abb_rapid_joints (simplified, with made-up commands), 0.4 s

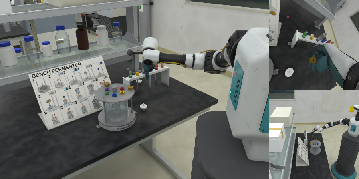R joints 4 61 95 28 -91 76, 386 -617 177, -6 5 -100, 26 -96 -7, 13, tips 16 27 124, 16 64 125, 7 45 63, -10 43 56, -22 42 51. Torso joints 448. Base. Camera 216 544 710, 18 -87 -46, -98 -19 -4
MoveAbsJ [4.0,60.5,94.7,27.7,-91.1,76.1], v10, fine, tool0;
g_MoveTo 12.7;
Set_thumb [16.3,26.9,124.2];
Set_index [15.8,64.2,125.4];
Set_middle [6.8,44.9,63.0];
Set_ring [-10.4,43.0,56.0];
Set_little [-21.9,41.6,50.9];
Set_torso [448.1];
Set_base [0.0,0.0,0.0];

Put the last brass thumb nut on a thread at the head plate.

MoveAbsJ [9.2,57.1,97.0,28.1,-87.8,59.3], v150, fine, tool0;
g_MoveTo 0.0;
Set_thumb [18.2,43.3,119.9];
Set_index [18.1,47.4,120.1];
Set_middle [6.9,45.0,62.9];
Set_ring [-10.5,43.4,55.9];
Set_little [-21.3,41.1,51.3];
Set_base [0.2,-0.1,0.0];
